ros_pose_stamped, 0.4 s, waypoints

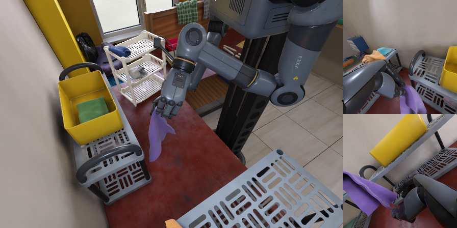R 394 65 178, 17 95 -26, 97 -21 -14, 40, tips 17 19 123, 26 75 125, 6 74 124, -15 75 121. L 425 182 357, 33 -15 -93, -40 -92 0, 0, tips 16 -36 125, 24 -52 125, 6 -53 125, -13 -47 121. Base. Camera 500 534 743, -19 -63 -75, -94 33 -3
right_pose: {position: {x: 0.3936, y: 0.0652, z: 0.1775}, orientation: {x: -0.643, y: -0.464, z: -0.437, w: 0.424}}
right_gripper: {position: 0.0395}
right_thumb: {thumb_x: 0.0166, thumb_y: 0.0187, thumb_z: 0.1235}
right_index: {index_x: 0.0261, index_y: 0.0750, index_z: 0.1250}
right_middle: {middle_x: 0.0056, middle_y: 0.0744, middle_z: 0.1244}
right_ring: {ring_x: -0.0151, ring_y: 0.0748, ring_z: 0.1211}
left_pose: {position: {x: 0.4249, y: 0.1819, z: 0.3572}, orientation: {x: 0.962, y: -0.201, z: 0.180, w: 0.039}}
left_gripper: {position: 0.0000}
left_thumb: {thumb_x: 0.0159, thumb_y: -0.0360, thumb_z: 0.1248}
left_index: {index_x: 0.0239, index_y: -0.0521, index_z: 0.1254}
left_middle: {middle_x: 0.0056, middle_y: -0.0526, middle_z: 0.1252}
left_ring: {ring_x: -0.0126, ring_y: -0.0473, ring_z: 0.1209}
base: {forward: 0.0000, left: 0.0000, turn_left: 0.000}

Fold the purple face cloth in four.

right_pose: {position: {x: 0.3930, y: 0.1037, z: 0.1671}, orientation: {x: -0.648, y: -0.458, z: -0.441, w: 0.420}}
right_thumb: {thumb_x: 0.0167, thumb_y: 0.0184, thumb_z: 0.1235}
right_index: {index_x: 0.0256, index_y: 0.0751, index_z: 0.1250}
right_middle: {middle_x: 0.0056, middle_y: 0.0745, middle_z: 0.1244}
right_ring: {ring_x: -0.0146, ring_y: 0.0749, ring_z: 0.1211}
left_pose: {position: {x: 0.4251, y: 0.1817, z: 0.3571}, orientation: {x: 0.962, y: -0.201, z: 0.180, w: 0.039}}
left_thumb: {thumb_x: 0.0191, thumb_y: -0.0594, thumb_z: 0.1163}
left_index: {index_x: 0.0230, index_y: -0.0377, index_z: 0.1196}
left_middle: {middle_x: 0.0056, middle_y: -0.0451, middle_z: 0.1217}
left_ring: {ring_x: -0.0130, ring_y: -0.0472, ring_z: 0.1209}
